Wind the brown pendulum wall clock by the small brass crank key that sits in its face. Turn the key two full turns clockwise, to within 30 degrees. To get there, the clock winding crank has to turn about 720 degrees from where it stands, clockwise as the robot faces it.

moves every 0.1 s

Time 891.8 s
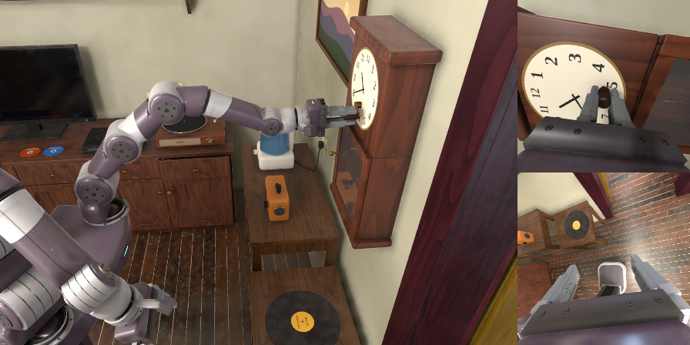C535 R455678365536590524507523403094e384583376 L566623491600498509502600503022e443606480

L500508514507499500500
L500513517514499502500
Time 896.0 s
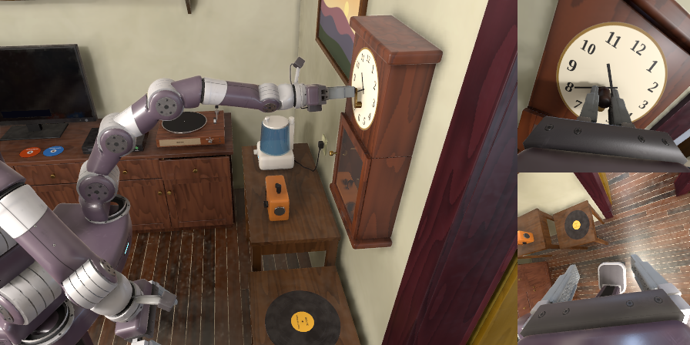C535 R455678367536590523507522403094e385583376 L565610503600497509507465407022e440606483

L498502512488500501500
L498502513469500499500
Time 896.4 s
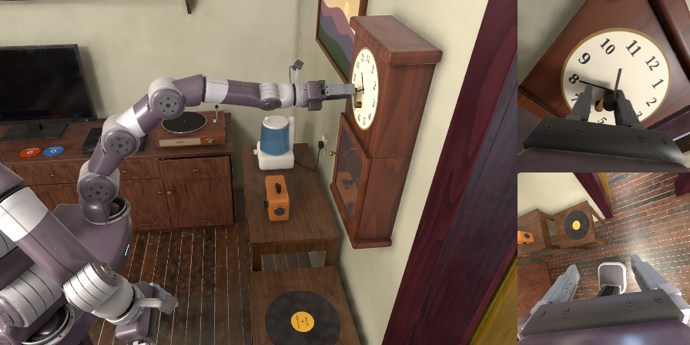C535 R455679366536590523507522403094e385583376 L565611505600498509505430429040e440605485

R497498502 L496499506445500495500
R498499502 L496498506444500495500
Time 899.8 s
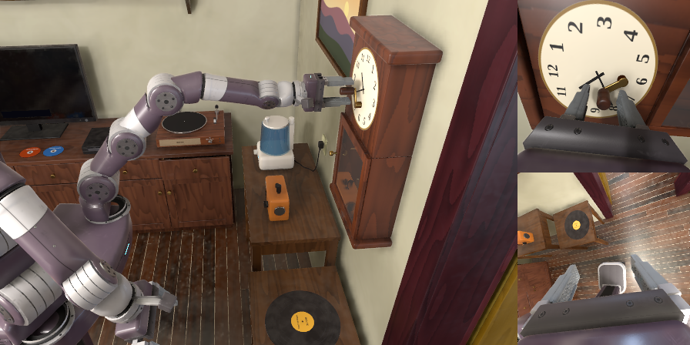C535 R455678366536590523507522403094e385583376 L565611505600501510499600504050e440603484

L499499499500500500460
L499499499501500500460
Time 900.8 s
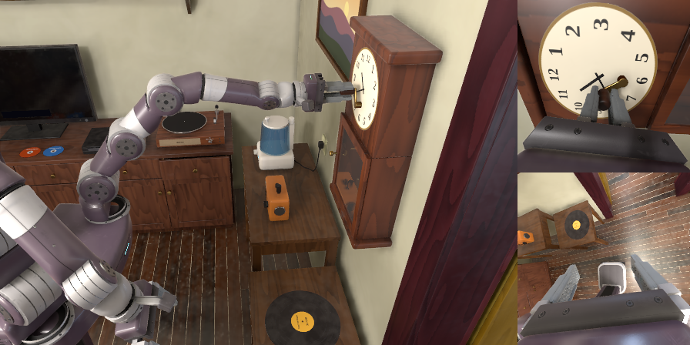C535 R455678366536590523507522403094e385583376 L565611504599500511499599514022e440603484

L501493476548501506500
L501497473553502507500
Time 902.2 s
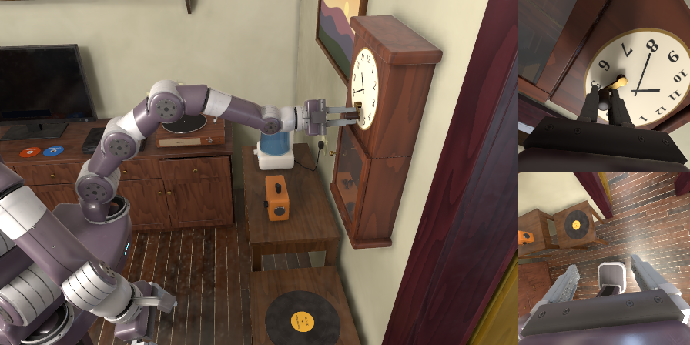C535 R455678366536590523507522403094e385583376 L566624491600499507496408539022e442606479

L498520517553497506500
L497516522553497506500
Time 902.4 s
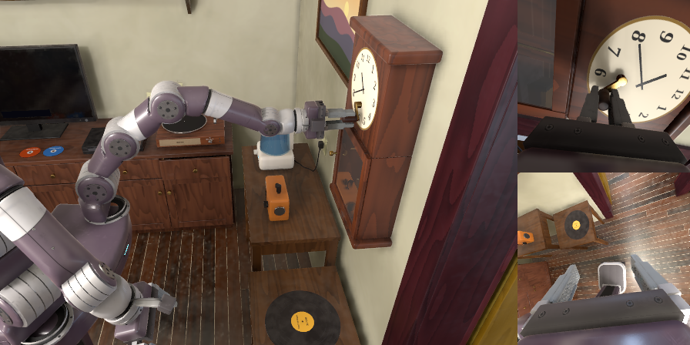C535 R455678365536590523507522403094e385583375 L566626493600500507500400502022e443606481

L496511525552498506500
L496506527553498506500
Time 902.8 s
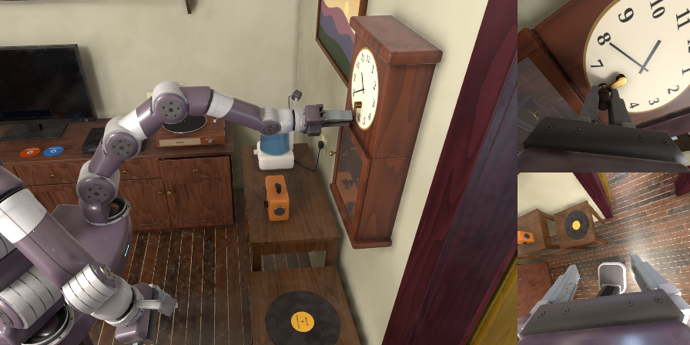C535 R455678365536590524507523403094e385583376 L565629500600500508505426433022e443608484

L496491526550498505500
L496490520539498504500
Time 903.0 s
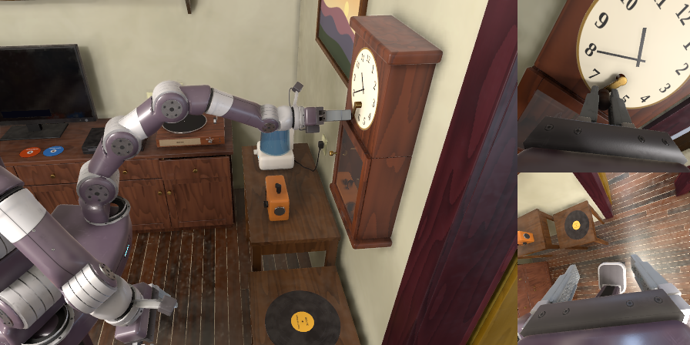C535 R455678365536590524507523403094e384583376 L565628503600500508507455411022e442608485

L497491513526498503500
R497499502 L497493508515498502500
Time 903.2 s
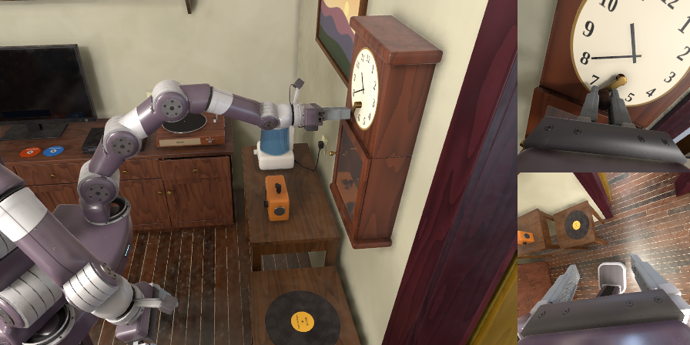C535 R455678365536590524507522403094e384583376 L565628504600500508508469405022e442608486

hold
R498499501 L498495506
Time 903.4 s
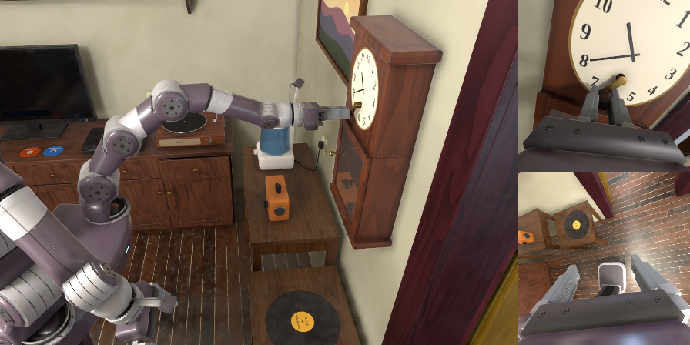C535 R455678366536590523507522403094e384583376 L565627505600500508508476403022e442608486

hold
L498495506502498500538
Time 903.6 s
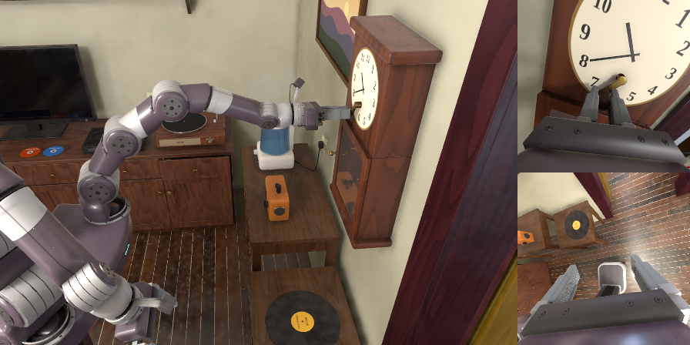C535 R455678366536590523507522403094e384583376 L565627505600500508508477403022e442608486

R499499502 L498497502496498500500
L499502497487499499500
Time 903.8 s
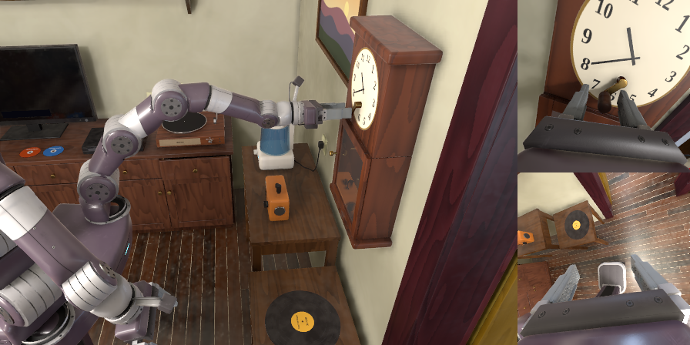C535 R455678366536590523507522403094e385583376 L564626506600500509509476403053e442607486

L499502495470499497500
L499500497455499496500
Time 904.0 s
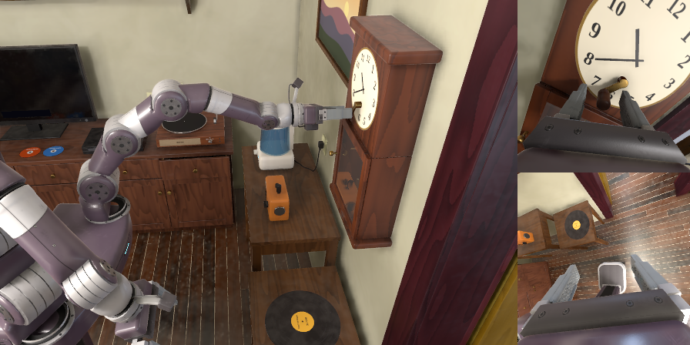C535 R455678366536590523507522403094e385583376 L564627505600500509509454411060e442608485

L499499498447500495500
L499499500445500494500
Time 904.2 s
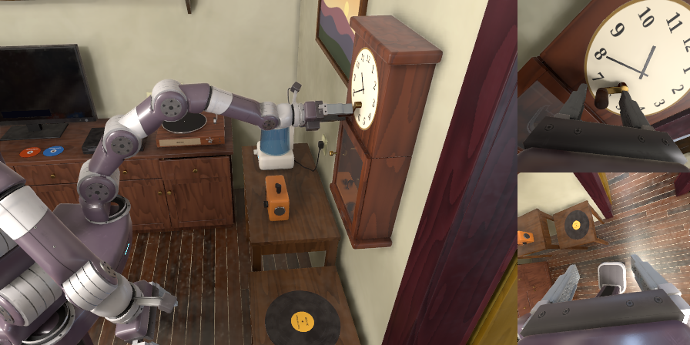C535 R455678366536590523507522403094e385583376 L565627504600501509506423436060e442607485

L498499501445499494500
L498499500445499495500
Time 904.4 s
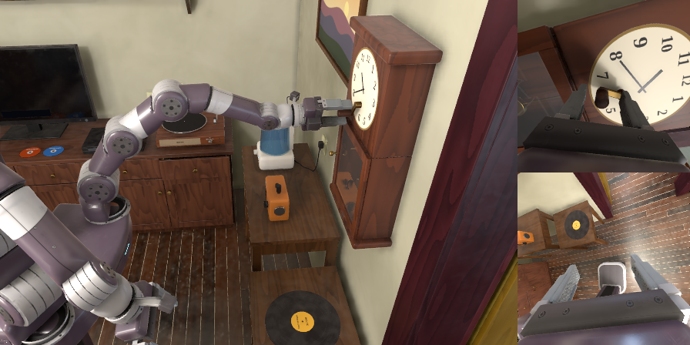C535 R455678366536590523507522403094e385583376 L565627505600500510503404472060e442607485

L499499499445500495500
L499499499446500494500
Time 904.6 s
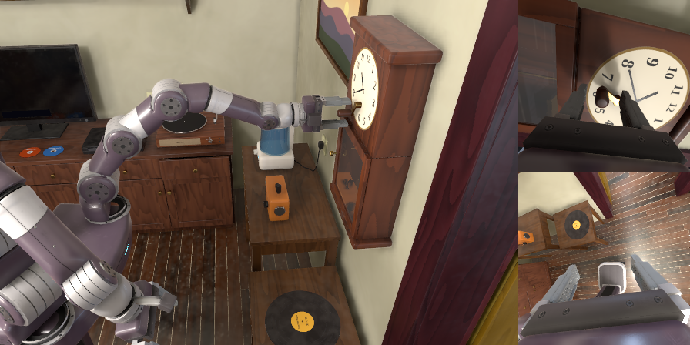C535 R455678366536590523507522403094e385583376 L565627504600501509500401513060e442607485

L498499500445499494500
L498498500445500494500
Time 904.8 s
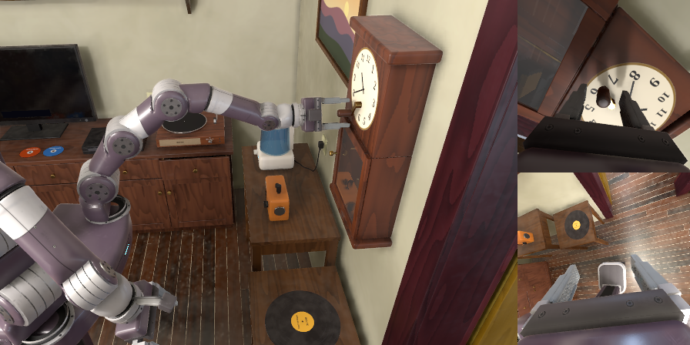C535 R455678366536590523507522403094e385583376 L565627504600500510496410543060e442607485

L498498500445500494500
L499499500445500494500
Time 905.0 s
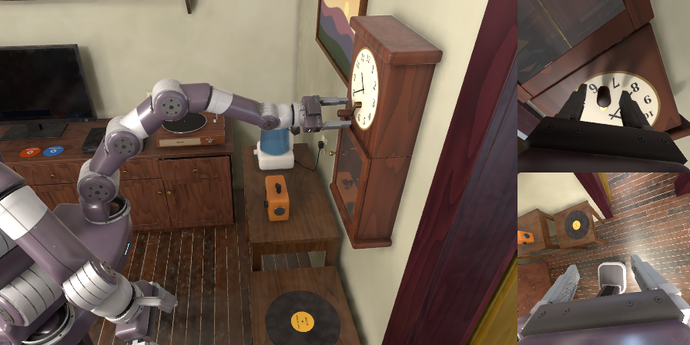C535 R455678366536590523507522403094e385583376 L565627505600500510492443582060e442607485

L499499499445500494500
L498499499446500495500
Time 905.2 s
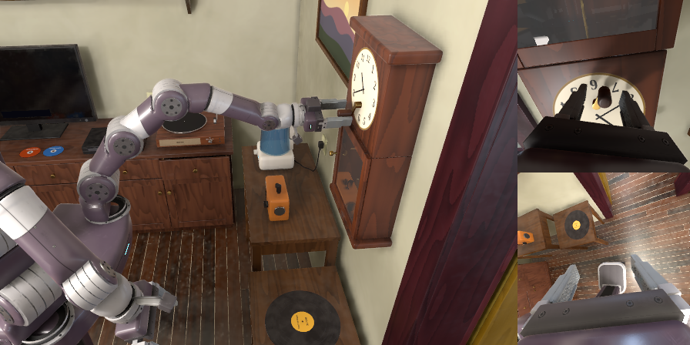C535 R455678366536590523507522403094e385583376 L565627505600500510491472595060e442607485

L498499500445500495500
L499499500444499494500
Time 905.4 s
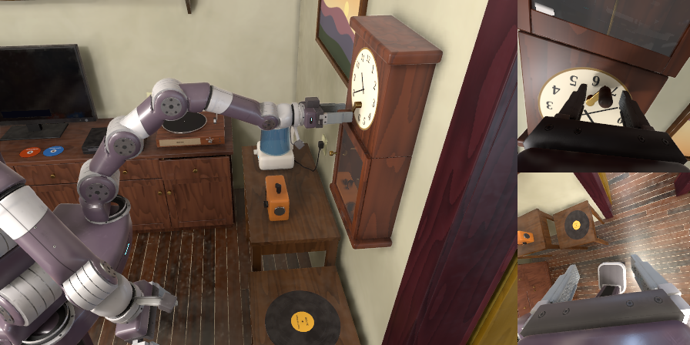C535 R455678366536590523507522403094e385583376 L565627504600501509491523597060e442607485

L499499500445499494500
L498499499447500494500
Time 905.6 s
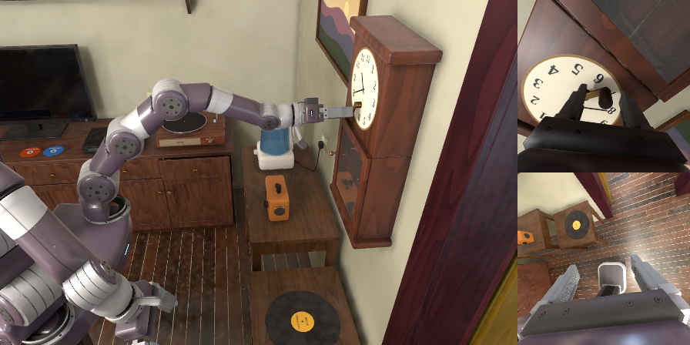C535 R455678366536590523507522403094e385583376 L565627504599501510492561579060e443607485

L498498500455500495500
L499498500465500496500
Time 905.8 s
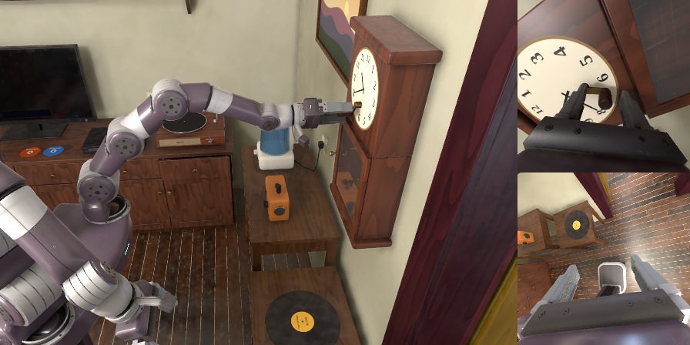C535 R455678366536590523507522403094e385583376 L565627504600501510494584553060e442606485

L499499500481500498500
L498499499494500499500
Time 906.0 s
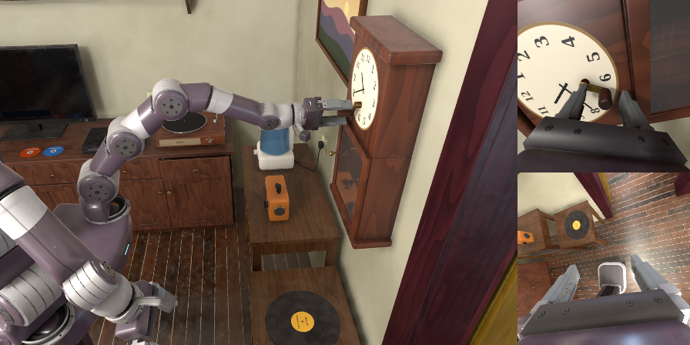C535 R455678366536590523507522403094e385583376 L565627505600501510496592540060e443607485

hold
L498498499500500500460
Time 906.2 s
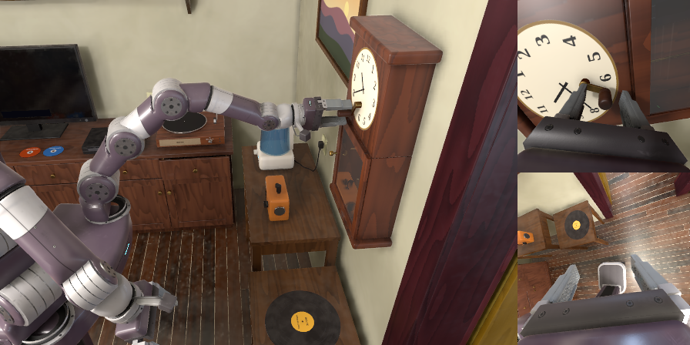C535 R455678366536590523507522403094e385583376 L565627504600500510496593538060e442606485

L499498500500500500460
L499499500500500500462
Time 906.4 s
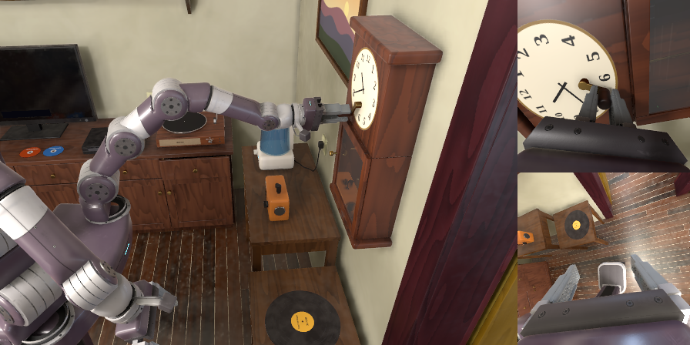C535 R455678366536590523507522403094e385583376 L565628505600501510495593537022e442607485

hold
L499496499
L499496499501500500500
hold
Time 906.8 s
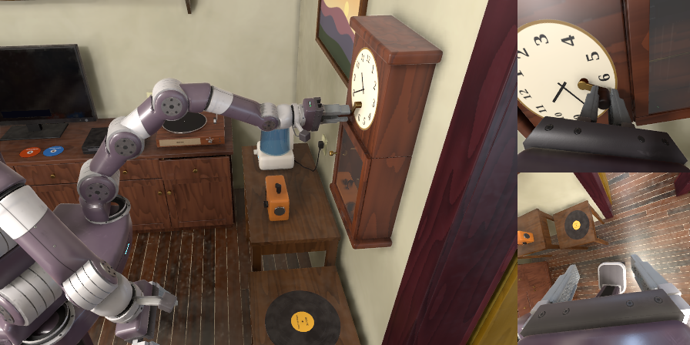C535 R455678366536590523507522403094e385583376 L565628505600500510496593537022e443607485

hold
L498493506509500501500
L497489512519500502500
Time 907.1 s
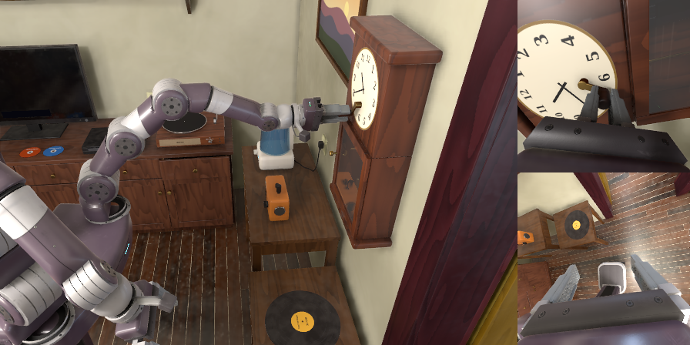C535 R455678366536590523507522403094e385583376 L565628505600500510496591540022e443607485

L497484515533500504500
L497479515544500505500
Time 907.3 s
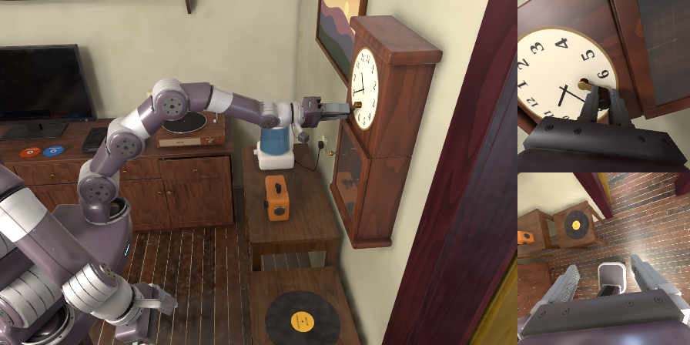C535 R455678365536590524507523403094e385583376 L564626507600500509495581559022e442607486

L498475512549499505500
R498499501 L498472508549499505500
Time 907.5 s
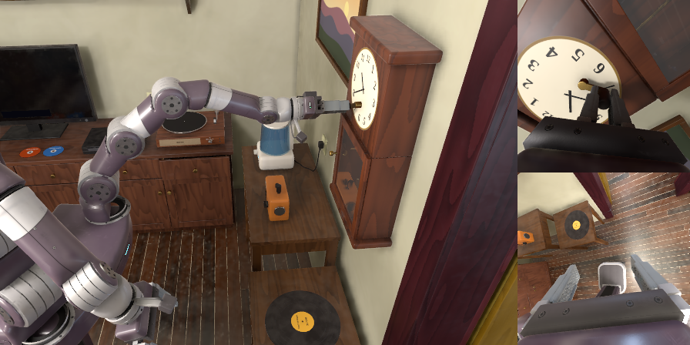C535 R455678366536590523507522403094e384583376 L564624508600500509493562578022e442606487

R498499500 L498471503549499505500
L499470499549499505500
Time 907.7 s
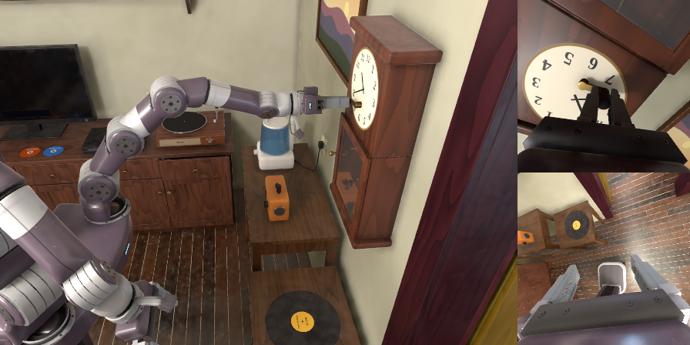C535 R455678366536590523507522403094e385583376 L564620510600501508492523597022e441606487

L499471494550499505500
L500472490549499504500
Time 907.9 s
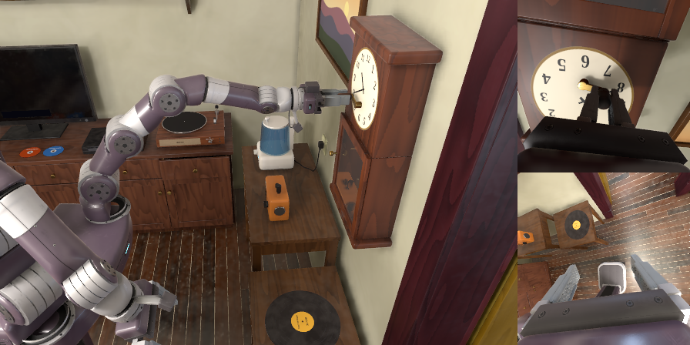C535 R455678367536590523507522403094e384583376 L564617509600501508492487599022e440605487

R499500498 L500474485549499504500
L501477481550499504500e499495491
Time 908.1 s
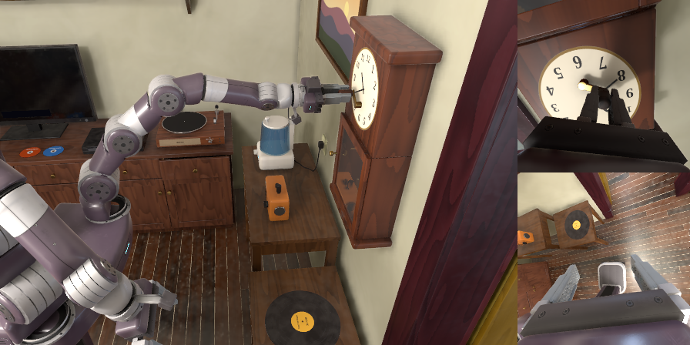C535 R455678367536590523507522403094e385583376 L564614508600501509493454588022e440605486

L501481477550499505500e500495491
L502485474550500505500e500498490
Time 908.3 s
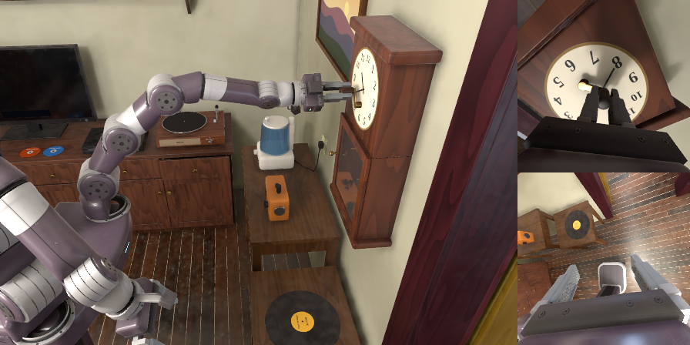C535 R455678367536590523507522403094e385582375 L564611506600500509494426567022e440603484

L502490471550500505500e501500490
L502495470549500506500e500500490
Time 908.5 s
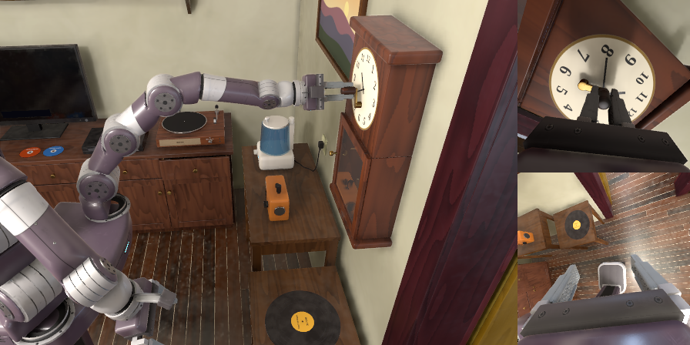C535 R454678367536590523507522403094e385583375 L565610502600500510496407536022e440603482

R500501495 L502500470549500506500e500500491
L502505470549501506500e502501492
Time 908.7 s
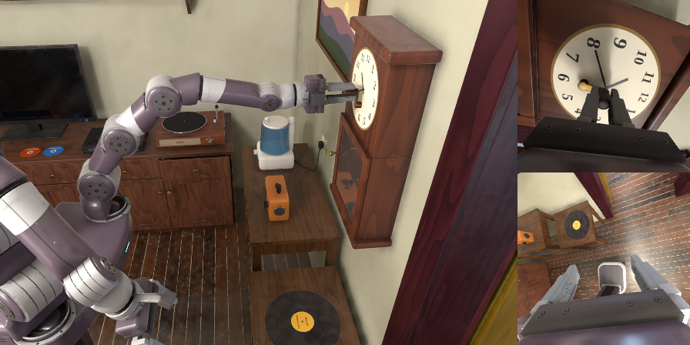C535 R455678367536590523507522403094e385583376 L565609500599499510498401510022e440603480

L502510472549501507500
L502515475549501507500
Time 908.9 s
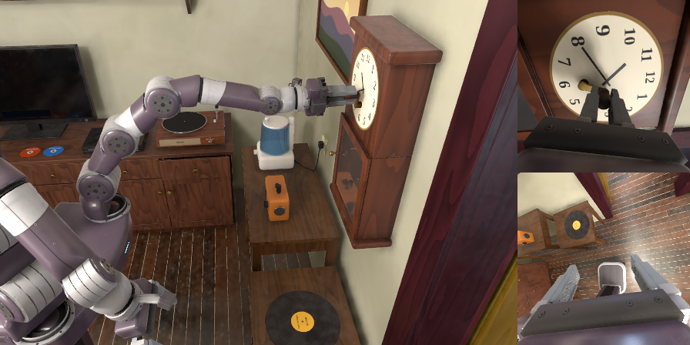C535 R454678367536590523507522403094e385583375 L565610496599499511501403475022e440603479

L502519478549501507500
L502523481549501508500
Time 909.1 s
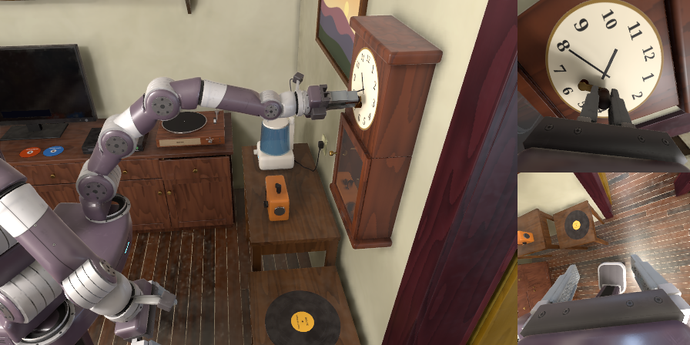C535 R454678367536590523507522403094e385583375 L565612493599498511505423436022e440604478

L501526485549501508500
L501527489548500509500
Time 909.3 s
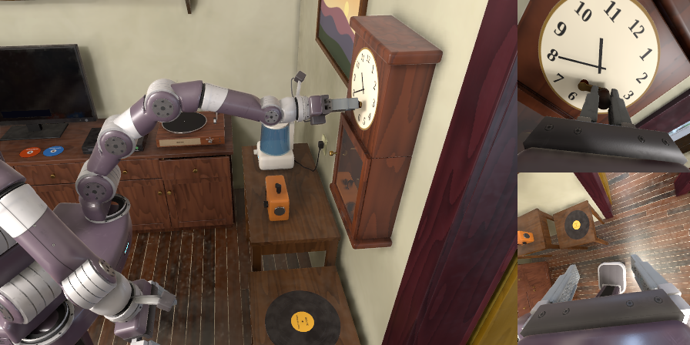C535 R454678367536590523507522403094e385583375 L566615491599497510507451413022e441605478

L501522493538500508500
L500517496526500507500
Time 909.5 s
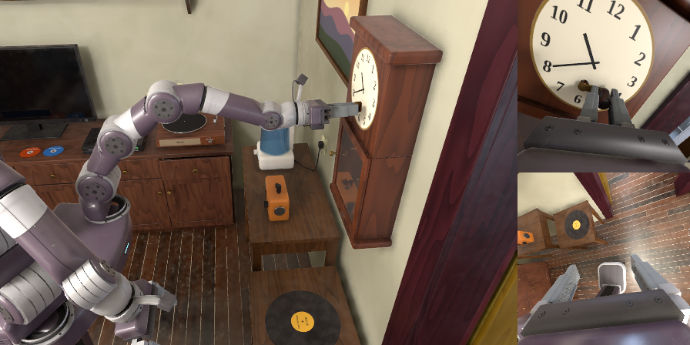C535 R454678366536590523507522403094e385583375 L566618490600496509508476403022e441605478

L500512497515499506500
L500510498
